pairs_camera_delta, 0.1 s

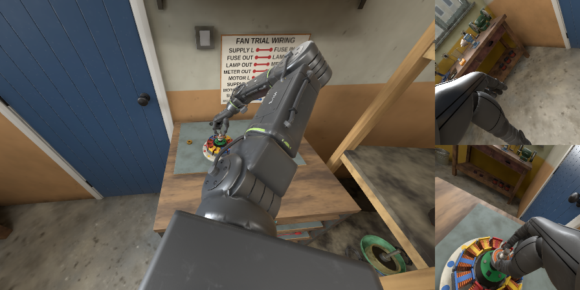R 13 -53 701, -1 88 48, -100 -2 1, 9, tips 13 24 104, 13 53 105, 6 37 62, -9 34 55, -18 33 50. L -506 398 71, 0 73 68, 97 18 -19, 81, tips 13 10 103, 18 -89 104, 3 -90 105, -11 -90 102, -24 -88 86. Base. Head -75 43. Camera 1406, 0 -73 -68

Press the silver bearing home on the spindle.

R: position x=+1 y=+11 z=+8 rotation rx=-0.4 ry=+0.2 rz=-0.3 grip=-9 thumb thumb_x=+0 thumb_y=+6 thumb_z=-2 index index_x=+1 index_y=-3 index_z=+0 middle middle_x=+0 middle_y=+0 middle_z=-1 ring ring_x=+0 ring_y=+0 ring_z=-1 little little_x=+1 little_y=+0 little_z=-1 | L: position x=+0 y=-1 z=+1 rotation rx=-0.1 ry=+0.0 rz=+0.1 | base forward=+0 left=+0 turn_left=+0.0 | head pan=+0.1 tilt=+0.0
